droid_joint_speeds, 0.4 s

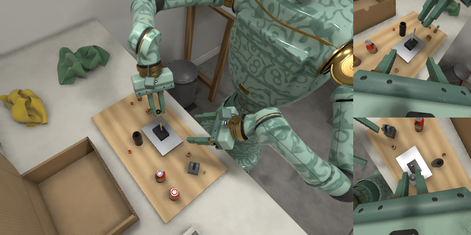R joints 101 23 -79 86 -113 92 -39, 564 -17 148, 11 40 -91, 97 -26 1, 16. L joints 53 44 -37 129 -140 78 -12, 504 94 139, 49 -66 -57, -80 -60 0, 70. Torso joints 260. Base. Camera 729 306 697, -31 -42 -85, -83 56 2

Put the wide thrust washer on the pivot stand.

[0.01, -0.17, -0.02, -0.17, -0.02, -0.02, 0.01, 0.86, 0.00, 0.00, 0.00, 0.00, 0.00, 0.00, 0.00, 0.36, 0.000, 0.000, 0.000, 0.000]
